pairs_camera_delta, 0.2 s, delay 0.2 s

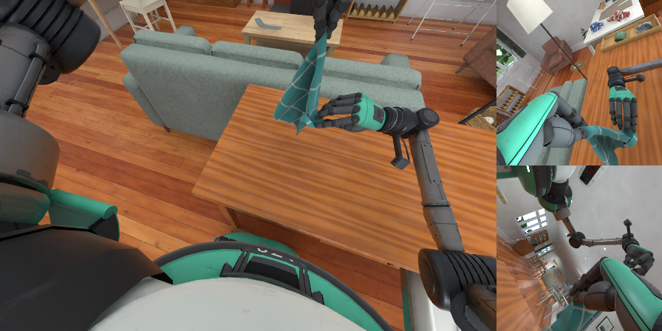R 191 -112 435, -82 -5 58, -56 -15 -81, 0, tips 12 44 125, 23 48 125, 3 52 127, -13 47 122, -28 49 109. L 144 -256 313, 11 50 86, -96 28 -4, 0, tips 14 -40 125, 21 -51 126, 4 -51 126, -13 -47 121, -27 -49 110. Base. Head 15 54. Camera 1276, -3 -48 -87

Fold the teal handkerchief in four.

R: position x=+2 y=-1 z=+10 rotation rx=+8.6 ry=+7.6 rz=-10.8 grip=+1 thumb thumb_x=+5 thumb_y=+20 thumb_z=-8 index index_x=-4 index_y=-10 index_z=-5 middle middle_x=+2 middle_y=-10 middle_z=-4 ring ring_x=+0 ring_y=+0 ring_z=+0 little little_x=+0 little_y=+1 little_z=+0 | L: position x=+0 y=+0 z=+0 thumb thumb_x=+3 thumb_y=-23 thumb_z=-9 index index_x=-1 index_y=+13 index_z=-5 middle middle_x=+0 middle_y=+5 middle_z=-2 ring ring_x=+0 ring_y=+0 ring_z=+0 little little_x=+0 little_y=+0 little_z=+0 | base forward=+0 left=+0 turn_left=+0.0
